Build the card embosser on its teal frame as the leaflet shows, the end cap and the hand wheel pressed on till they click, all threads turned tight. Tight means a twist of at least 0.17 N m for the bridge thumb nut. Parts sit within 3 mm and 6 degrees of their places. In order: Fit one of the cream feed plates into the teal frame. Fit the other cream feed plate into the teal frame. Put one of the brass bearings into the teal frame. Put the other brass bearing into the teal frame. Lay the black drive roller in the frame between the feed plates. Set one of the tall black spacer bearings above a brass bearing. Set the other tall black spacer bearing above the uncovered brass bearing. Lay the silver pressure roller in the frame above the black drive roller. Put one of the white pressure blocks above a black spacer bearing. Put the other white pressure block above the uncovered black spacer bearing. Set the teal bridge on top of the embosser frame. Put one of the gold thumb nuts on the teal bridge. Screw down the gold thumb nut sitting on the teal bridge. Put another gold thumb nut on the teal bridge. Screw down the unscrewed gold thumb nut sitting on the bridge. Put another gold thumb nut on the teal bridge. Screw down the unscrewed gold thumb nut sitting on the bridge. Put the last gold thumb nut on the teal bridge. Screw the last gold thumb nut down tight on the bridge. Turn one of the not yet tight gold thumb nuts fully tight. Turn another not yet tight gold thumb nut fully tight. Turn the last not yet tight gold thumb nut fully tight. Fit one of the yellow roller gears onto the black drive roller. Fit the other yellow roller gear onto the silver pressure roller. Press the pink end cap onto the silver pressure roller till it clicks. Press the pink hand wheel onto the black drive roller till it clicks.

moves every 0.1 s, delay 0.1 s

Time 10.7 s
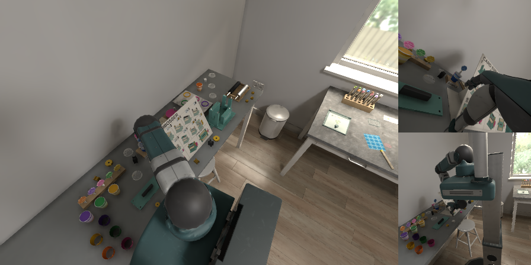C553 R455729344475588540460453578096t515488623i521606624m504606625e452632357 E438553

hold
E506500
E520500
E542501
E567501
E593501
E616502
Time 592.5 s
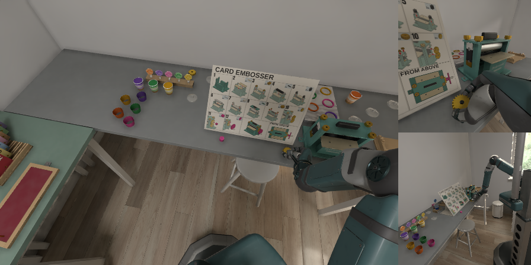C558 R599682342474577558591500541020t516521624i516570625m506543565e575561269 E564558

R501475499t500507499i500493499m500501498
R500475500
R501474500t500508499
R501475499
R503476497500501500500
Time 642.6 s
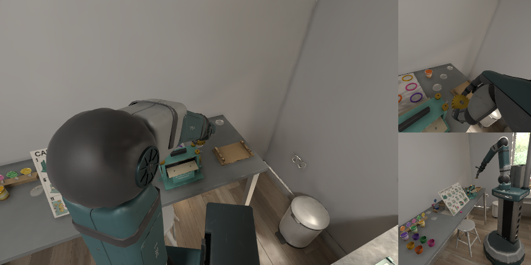C540 R501626393471592528571500571021t516521624i516570625m506545563e476533283 E416540

B500500465
R500500500 B500500481
hold
R499500500
hold
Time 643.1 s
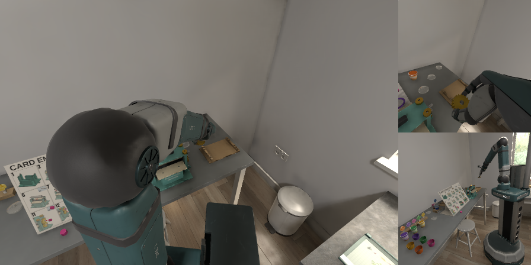C540 R501626393471592528570500571021t516521624i516570625m506545563e476533283 E416540

hold
hold
R498511500
R495524500500499500500
R493538501500498500500
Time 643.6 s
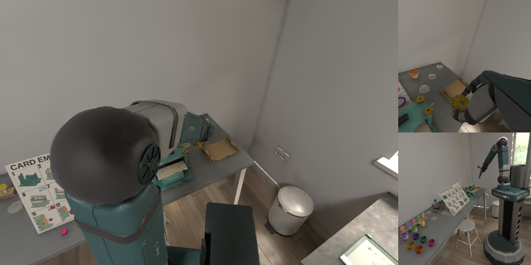C540 R500629393471591528570500571021t516521624i516570625m506545563e476533284 E416540

R492546500500498500500
R491548500500498500500
R491545500500498500500
R493534500
R496522499500499500500
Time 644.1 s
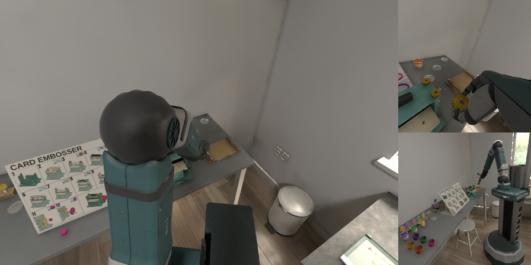C540 R496652393470592527568500574021t516521624i516570625m506545563e480537300 E416540

R498509499
hold
R500500500
hold
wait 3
R494493509500498500500
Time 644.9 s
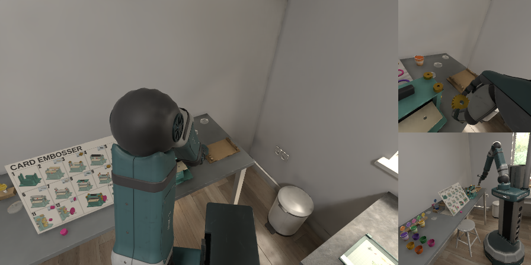C540 R495656393470592527567500574021t516521624i516570625m506545563e481538304 E416540

R486487519500496500500
R478481528500494500500
R474480531500493500500
R478493525500494500500
R486508515
